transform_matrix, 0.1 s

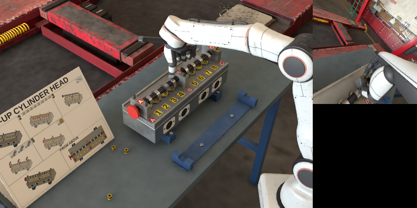R 499 -446 186, 0 0 -100, -12 -99 0, 1, tips 25 50 154, 26 80 157, 9 63 100, -14 60 89, -31 58 80. Base. Camera 478 805 1178, 5 -73 -68, -100 -7 0
matrix: 0.993 -0.119 -0.004 0.499 -0.119 -0.993 -0.001 -0.446 -0.004 0.001 -1.000 0.186; gripper: 0.001; thumb: 0.025 0.050 0.154; index: 0.026 0.080 0.157; middle: 0.009 0.063 0.100; ring: -0.014 0.060 0.089; little: -0.031 0.058 0.080
base: 0.000 0.000 0.000

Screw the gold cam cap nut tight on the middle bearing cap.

matrix: 0.993 -0.119 -0.005 0.499 -0.119 -0.993 -0.001 -0.446 -0.004 0.002 -1.000 0.186; gripper: 0.008; thumb: 0.026 0.045 0.154; index: 0.025 0.085 0.156
